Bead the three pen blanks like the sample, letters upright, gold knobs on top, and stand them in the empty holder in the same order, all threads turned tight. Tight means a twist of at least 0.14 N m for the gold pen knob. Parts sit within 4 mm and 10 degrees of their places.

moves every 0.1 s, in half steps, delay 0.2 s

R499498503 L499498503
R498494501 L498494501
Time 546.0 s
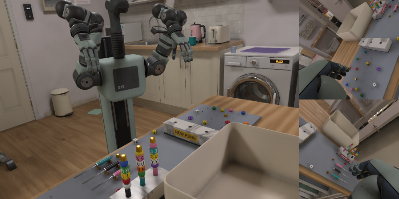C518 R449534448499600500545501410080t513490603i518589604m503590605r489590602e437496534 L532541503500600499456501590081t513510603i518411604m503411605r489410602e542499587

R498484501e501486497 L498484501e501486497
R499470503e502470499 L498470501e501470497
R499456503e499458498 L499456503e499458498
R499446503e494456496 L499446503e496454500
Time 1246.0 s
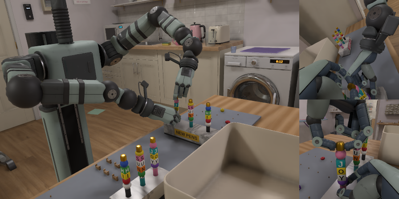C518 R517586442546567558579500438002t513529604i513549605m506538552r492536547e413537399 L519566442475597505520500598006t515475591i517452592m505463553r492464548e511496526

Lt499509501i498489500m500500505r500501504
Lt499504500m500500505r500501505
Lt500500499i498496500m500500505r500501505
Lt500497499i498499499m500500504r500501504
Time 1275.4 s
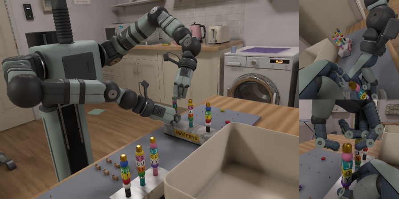C518 R517586443546567558579500438001t514529604i514547605m506538553r492536547e414537399 L518566440475597504520501598012t514478590i515443592m505464562r492466556e512496526

Rt499497500i499503500
Rt499493500i499509500m500499502r500499502
Rt498488500i499511500m500500504r500499504
Rt499492500m500498505r500499504
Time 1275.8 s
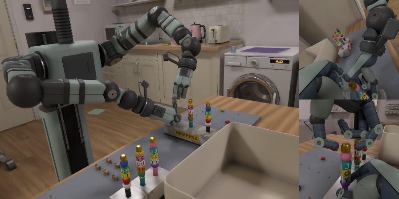C518 R517586443546567558579500438003t514527604i514549605m506538553r492536547e413537399 L517566441475597505520501598012t514478590i515443592m505464562r492466556e511496526

Rt499496500m499499506r500499505
Rm499500505r500499504
Rm500501504r500499504
Rm500500502
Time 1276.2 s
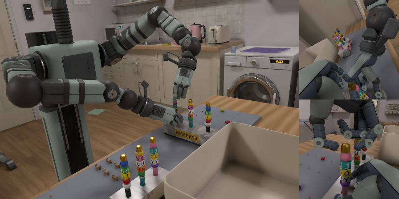C518 R517586443546567558579500438017t513518604i513560605m506536558r492535552e413537399 L517566441475597505520500598012t514478590i515443592m505464562r492466556e511496526

R497496499m500500502
R489488492
R482478482501502497500
R481474483511504490500
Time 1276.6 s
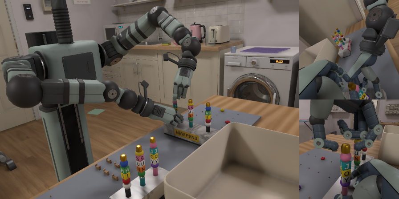C518 R517585442546567558579500438018t513518604i513560605m505536562r492534555e413537399 L518566441475597505520501598012t514478590i515443592m505464562r492466556e511496526

R484472485520506482500e461528483
R487474491526510476500e460544486
R491474495528510475500
R493478499523508478500
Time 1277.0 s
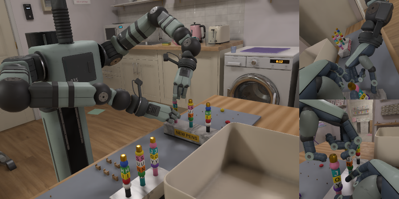C518 R514580439554557563576499435018t512518604i513560605m505536562r492534556e407538396 L517566441475597505520501598012t514478590i515443592m505464562r492466556e511496526

R495484498516506483500
R496492500511504490500
hold
R499498503500500500500
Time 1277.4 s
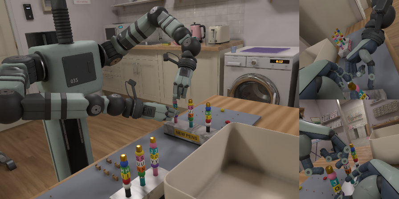C518 R513575438564538567572500431018t512518604i513560605m505536562r492534556e401545395 L517566441475597505520501598012t514478590i515443592m505464562r492466556e511496526

hold
hold
L497502499t500499500i500502500
L495504498t500495500i500505500
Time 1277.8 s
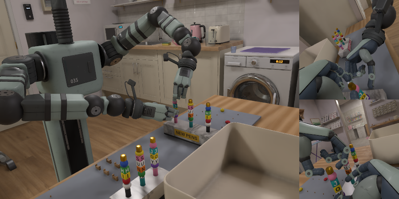C518 R513575439564538567572500431018t512518604i513560605m505536562r492534556e401546395 L517566441475597505520500598012t514478590i515443592m505464562r492466556e511496526

hold
L498500501500498500500i500505500
L499498503500488500500t500503500i500505500
L499498503500474500500i501505500e504500518
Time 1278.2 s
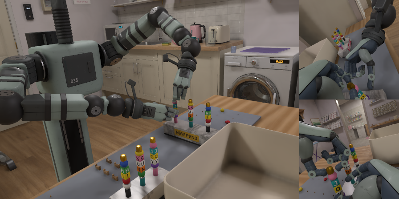C518 R513575439564538567572500431018t512518604i513560605m505536562r492534556e401546395 L517567440475597505520500598006t514474590i515447592m505464562r492466556e511496525

L498498505500454500500i501506500
L499500507500440500500i501506499
R503498507 L501498506500432500500i500506499
R511498513 L500498504502434499500t500498499i500502498r500500499
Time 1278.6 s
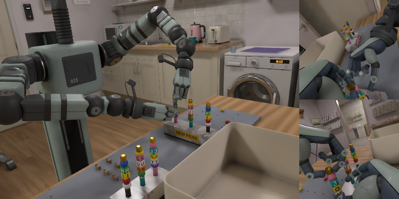C518 R513575439564538567572500431018t512518604i513560605m505536562r492534556e401546395 L517567440474597498494500600006t514477590i516453592m505464562r492466556e512495530

R513500514 L500498504502446499500t501493498i501504497m501500498r500500498
R512500512t500501500 L499498503499464498500t501489496i501507495m501500497r500500497
R506500508t500504500i500497500 L498498501499482498500i502508495
L498498501t501491496i502509495m500500497r500500498
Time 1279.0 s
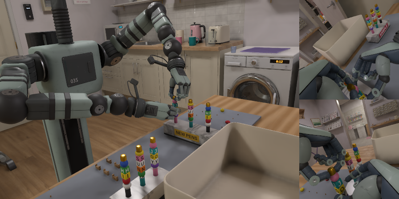C518 R516575441564538567572500431018t512518604i513560605m505536562r492534556e403546396 L518567441477597488453500588004t514476590i516455591m505464561r492466555e510491533

Rt500504500i500497500 Lm500500497r500500498
R498498501t500504500i500497500 L496500502500500500500r500500498
Ri500497500 Lm500500497r500500498
Rt500503500i500497500
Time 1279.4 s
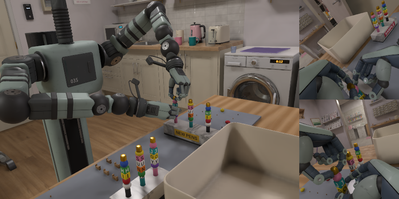C518 R516575442564538567572500431012t513522604i513558605m505536562r492534556e405546396 L518567441478597486449501586002t514474590i516454592m506464557r492466552e509490533

Rt500503500i500497500 L498498501m500500497r500500498
Rt500499500i500497500
Rt500498500i500497500
Ri500496500 Lm500499499r500499498
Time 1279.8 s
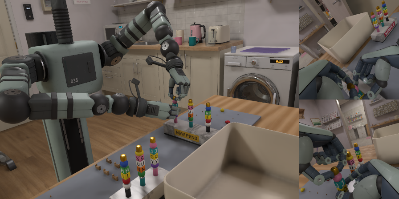C518 R517575442564538567572500431008t513524604i513555605m505536562r492534556e405546396 L518567441478597486449501586002t514474590i516454592m506464554r492466550e509490533

hold
Ri500496500
Ri500496500
Ri500496500 Lr500499499
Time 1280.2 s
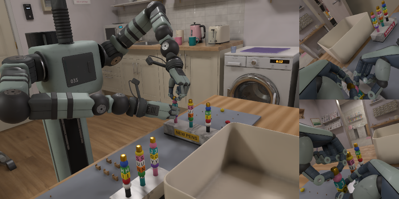C518 R517575442564538567572500431008t513522604i513551605m505536563r492534556e405546396 L518567441478597486449500586003t514474590i516454592m506463553r492465548e509490533

Ri501496500
Rt500504500i500497499m500500499
Rt501510498i502491497m500500498r500500498
Rt501516495i502486493m500500497
Rt502516495i503485493r500500497
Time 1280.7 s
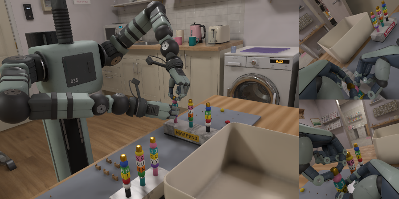C518 R517575441564538567572500431007t513523604i513548606m505536562r492534556e405546396 L518567441478597486449500586003t514474590i516454592m506463553r492464547e509490533

Rt501517495i503484493m500500497
Rt501516495r500500498
Rm500500497r500500498 Lt500494497i501507496
Rr500500498 Lt500498499i501503499
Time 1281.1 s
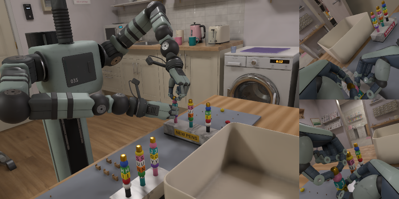C518 R517575442564538567572500431003t513526604i514547605m505536559r492534553e405546396 L518567441478597486449501586003t515474590i516454592m506463553r492464547e509490533

Lt500501500i500499500
Rm500500497r500500498
Lt500501500
Lt500501500i500499500
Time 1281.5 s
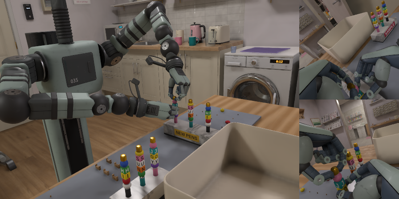C518 R517575442564538567572500431003t513526604i514547605m505537557r492534551e405546396 L518567441478597486449501586004t515474591i516454592m506463553r492464547e509490533

Rm500501498r500501498 Lt500503500i500497500
Lt499507499i499491499m500501503r500501502
Lt499509500i499489499m500500505r500501504
Lt499505500m500500505r500500506
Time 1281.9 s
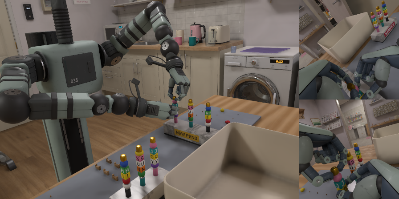C518 R517575442564538567572500431003t513526604i514547605m505537554r492534549e405546396 L518567441478597486449500586007t515476591i516452592m506463553r492464547e509490533

Rt502515495r500501499 Lt499500500m500500505r500501505
Lt500497500m500500505r500501504
L498498501500498500500t500497500r500501503
L499498503496486506500
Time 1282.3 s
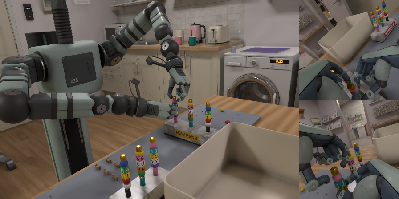C518 R517575442564538567572500431004t513526604i514547605m505538553r492535547e405546396 L518567441478597486449500586019t514483590i515441591m506463558r492465552e509490533

L499498503492472511500
L500498504485452519500t500499500
L499500507477434522500
L497500508473428522500e508510503
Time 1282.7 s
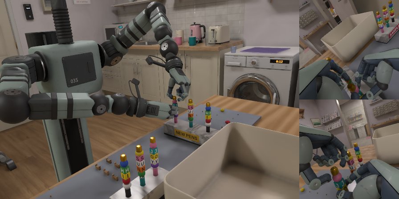C518 R517575442564538567572500431004t513526604i514547605m505538553r492536547e405546396 L518567441476595481440500580016t514481590i515441591m506463562r492466555e509490534

L496500506469426519500t500499500i499501500
L496502506467426514500
L495502504467430509500
L495500503473444504500t500499500i500501500
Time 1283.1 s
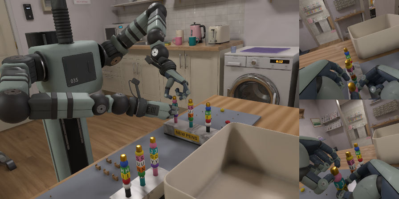C518 R517575442564538567572500431004t513526604i514547605m505538553r492536547e405546396 L518567441478584451409500541015t514480590i514441591m506463562r492466555e510491535

L496498500480458501500t501495499i501504499m500500499r500500499
L496498502489476501500t500499500i500500501m499500500r500500501
Lt500497499i500503499r500500499
L499500503t500501501i500499501r500500501
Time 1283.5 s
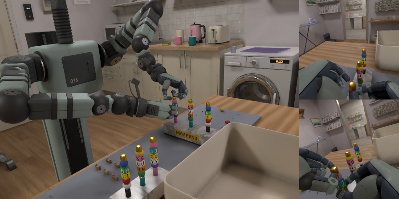C518 R516575441564538567572500431004t513526604i514547605m505538553r492536547e405546396 L518567441500572431400500501013t514478590i514443591m506463562r492466555e505488521

Lt500501500m500500501
hold
Lt500501500
L498498501
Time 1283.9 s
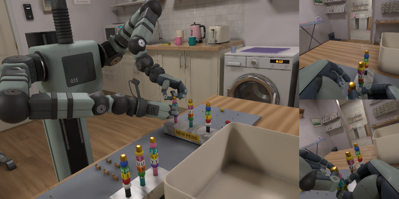C518 R517575442564538567572500431004t513526604i514547605m505538553r492536547e405546396 L518567441502571429400500497011t514477591i515444591m505463562r492466555e504488519

hold
Rt503524490i504476487r500500501
Rt505536480i507465476 L496494502
Rt506537478i508464474 Lt500497500i500503500
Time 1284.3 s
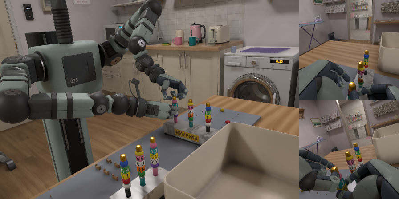C518 R516575442564538567572500431004t513526604i514547605m505538553r492536547e405546396 L518567441502571430400500497012t514478590i515443592m505463563r492466556e504488519

Rt506537479 L496496502t500495500i500505500
Rr500500499 Li500505500
Li500505500
Li501505500
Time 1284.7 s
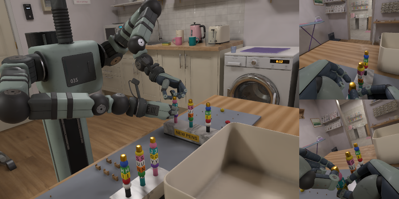C518 R516575442564538567572500431002t513527604i514547605m505538553r492536548e405546396 L518566441502571429400500497008t514475590i515446592m505463563r492466556e503488519

Lt500504500i501505500
Lt500504500i501506500
Lt500499499i500503498
Lt501490496i501508494m500500498r500500498
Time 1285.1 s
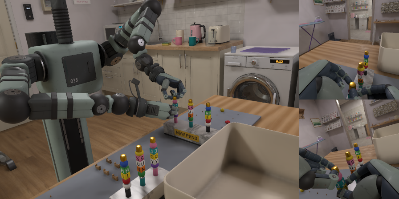C518 R517575442564538567572500431002t513527604i514547605m505538553r492536547e405546396 L518566441502571430400500497005t514475591i516451592m505463563r492466556e503488519

Lt502483492i503513490m500500497
Lt502484492i503514490r500500497
Lt502483491i503516489m500500497
Lm500500497r500500498
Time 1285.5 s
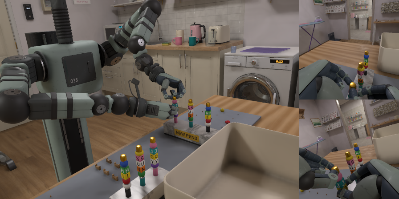C518 R516575441564538567572500431002t513527604i514547605m505538553r492536547e405546396 L518566441502571429400500497003t514474590i515453591m505463561r492466554e503488519

Li503516489r500500498
Lm500500497r500500498
Lt501487493i502513491r500500498
L498500501500506500500t501489494i502511493m500500498r500500498
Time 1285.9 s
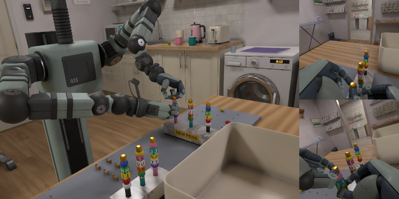C518 R516575441564538567572500431002t513527604i514547605m505538553r492536547e405546396 L518566441502571430400500497003t514473590i516453592m505463557r492466552e503488519

L497500499500520500500m500500498r500500498
L500500500498538501500m500500498r500499498
R500498504 L500500500499554503500e547536597
L499500498498564501500t501486493i503513492m500499498r500499499
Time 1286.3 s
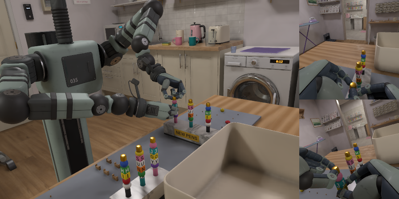C518 R516575441564538567572500431002t513527604i514547605m505538553r492536547e405546396 L518566441495571430400500507003t515473591i515453591m505463555r492466549e506489523

R500498504 L497498495499568498500t501484491i503515491r500499499
L497496493497568499500t502482489i504516489
L494496492498570501500t501480487i504518487
L493496495498570501500t502478485i505520485r500499499
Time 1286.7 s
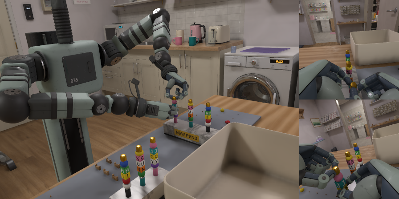C518 R516575441564538566572500430002t513527604i514547605m505538553r492536547e404546396 L518566441465571439413500549003t515473591i516453591m505462553r492465548e514497543

R502498504 L491496495498570501500t502477484
L490496494499568498500i505521485
L490496494500568500500t501476483i505520485
L490496494500568500500
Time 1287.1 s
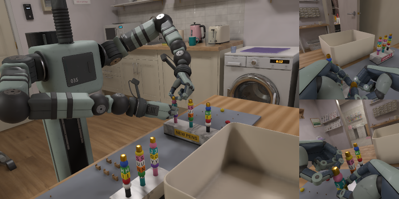C518 R516575441564538567572500431003t513527604i514546605m505538553r492536547e404546396 L517566441440570462447500585003t517473592i516454591m505462552r492464547e517504545

Rt506538478 L490496494500568500500
L489496496500564500500
L489496496500552500500
L489498496500536500500
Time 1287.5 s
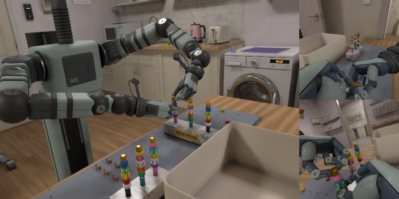C518 R516575442564538567572500431003t513526604i514546604m505538553r492536547e404546396 L517566441430571495493500600003t517473592i516454591m505462552r492464547e519509532

hold
Rt505539477i508466476 Lt500485491i503512493
L493496499t500498499i500501499
Lt500501500i500499500
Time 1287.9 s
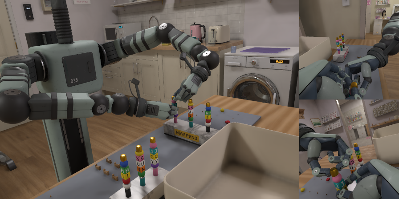C518 R516575442564538567572500431003t513526604i514545604m505538553r492536547e405546396 L517566441430571509514501599003t517473592i516454591m505462552r492464547e519514523

hold
R500500500 Lt500501500i500499500
Lt501501500i500499500
Ri509464474 Lt501504499i499496500
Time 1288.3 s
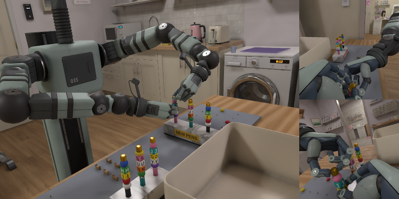C518 R517575442564538567572500431002t512527604i514547605m505538553r492536547e405546396 L516566441430571509514501599006t516475592i516452591m505462552r492464547e519514523

Lt499506498i498490500m500501504r500501504
Lt498507499i499489500m500502506r500503505
Lt498503499i499492500m500501507r500502506
Lt498501500m500500506r500501505
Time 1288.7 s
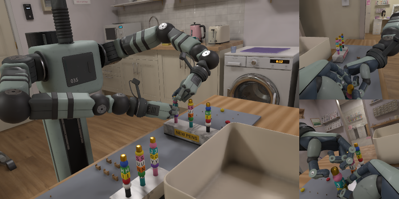C518 R517575442564538567572500431002t512528603i513547605m505538553r492536547e405546396 L516566441430571510514501599013t516480591i515446591m505463554r492464548e519514523

Lt499499500r500500504
Lm500500503
L498500501
R496498500 L501498502500490500500
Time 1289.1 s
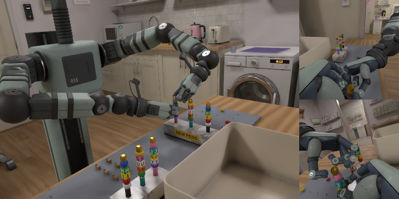C518 R517575442564538567572500431002t512528603i513547605m505538553r492536547e405546396 L516566441430571510514500599017t514481591i514440591m505463561r492466555e518514523

L502496504500470500500
L501492506500444500500
L499492507500418500500
L497496508502402499500
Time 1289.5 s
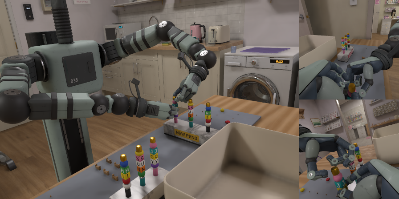C518 R517575441564538567572500431002t512528603i513547605m505538553r492536547e404546396 L517566441429571499499500600017t514481591i514440591m505464562r492466555e519512526

Rt507536479i509463473 L495498509502396499500e487468575
L495500507501400497500e486472540
L495502504501408497500
L495502503501416497500e480460454
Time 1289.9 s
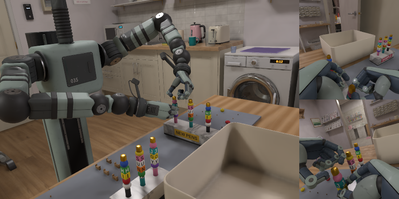C518 R516575442564538567572500431002t512528603i514547605m505538553r492536547e404546396 L517565441446570453434499575017t514481591i514440591m505464562r492466555e517503545

L494502501501426497500t500497500i500503501
L494502501501436497500t500494498i501505498m500500499r500500499
L496500500499454498500t500499500i500501500m500499500r500500501
L496500497499478498500t500498499i500503499m500499500r499500500
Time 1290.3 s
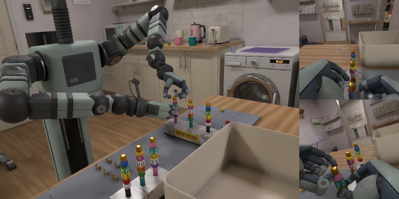C518 R517575442564538567572500431002t513528603i514547605m505538553r492536547e405546396 L518566442482571432403499525015t514480591i514442592m505464562r492466555e512494539

Lt501492497i502509497m500500498r500500499
Lt500501500i500500501m500501500r500501500
Lt500502501r500500501
Lr500500501
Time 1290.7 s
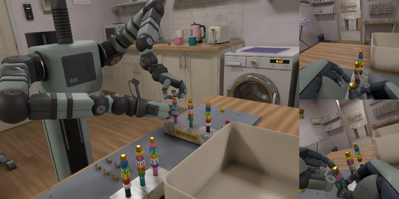C518 R516575441564538567572500431002t513528603i514547605m505538553r492536547e405546396 L518566441492570429401500511006t515474589i515448589m505463561r491466555e507489527

Lm500500501
hold
hold
Li500501500
